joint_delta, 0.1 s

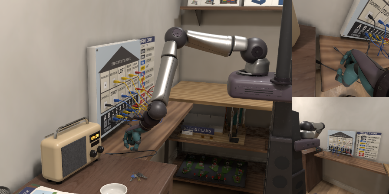R joints -18 82 35 84 68 -59 -24, 532 304 55, 12 17 -98, 81 -58 0, 7, tips 17 31 106, 18 63 107, 6 43 74, -10 40 66, -21 39 59. Torso joints 865. Base. Camera 32 1565 624, 31 -92 -24, -95 -32 1

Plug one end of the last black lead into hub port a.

R482542492442497514484499t500500500i500500500m500500500r500500500l500500500 B500500500
